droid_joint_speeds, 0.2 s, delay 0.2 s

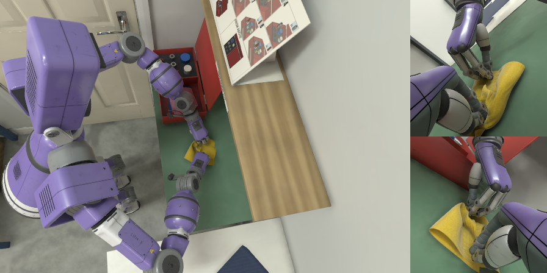R joints 73 66 -80 117 25 -26 34, 475 -166 15, 27 7 -96, 70 67 25, 0, tips 14 47 123, 21 53 126, 4 52 125, -12 47 122. L joints 108 22 -115 84 -58 15 122, 515 -75 17, 18 -20 -96, -3 98 -21, 0, tips 14 -48 121, 22 -49 125, 4 -48 125, -13 -47 122. Torso joints 422. Base. Camera 259 -389 1113, 24 28 -93, 89 -43 11

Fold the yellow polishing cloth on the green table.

[0.03, 0.04, -0.04, -0.06, 0.07, 0.09, -0.07, 1.00, 0.000, 0.000, 0.000, 0.000, 0.000, 0.000, 0.000, 0.000, 0.000, 0.000, 0.000, 0.000, 0.00, 0.00, 0.01, -0.01, 0.00, 0.01, -0.01, 1.00, 0.000, 0.000, 0.000, 0.000, 0.000, 0.000, 0.000, 0.000, 0.000, 0.000, 0.000, 0.000, 0.000, 0.000, 0.000, 0.00]
